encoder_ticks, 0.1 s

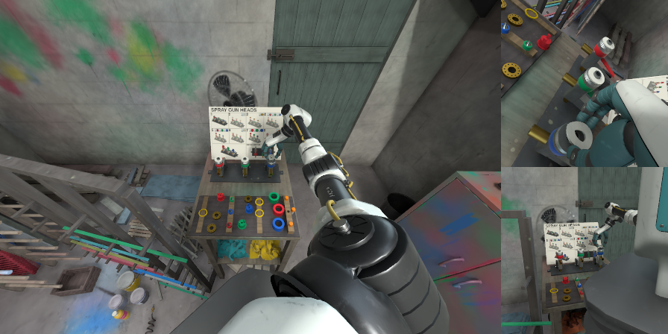R joints 39 48 52 71 -91 -73, 475 -543 970, 0 0 -100, 64 77 0, 30, tips 16 24 125, 21 69 125, 4 69 125, -10 40 66, -22 39 60. Torso joints 433. Base. Head -40 45. Camera 55 -58 1538, 54 -45 -71, -64 -77 0
2496,2590,2645,2860,1013,1212,30,16,24,125,21,69,125,4,69,125,-10,40,66,-22,39,60,433,0,0,2048,1596,2563

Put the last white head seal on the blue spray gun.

2494,2587,2636,2858,1020,1203,29,16,25,124,21,69,125,4,69,125,-11,40,66,-21,39,60,433,0,0,2048,1597,2563
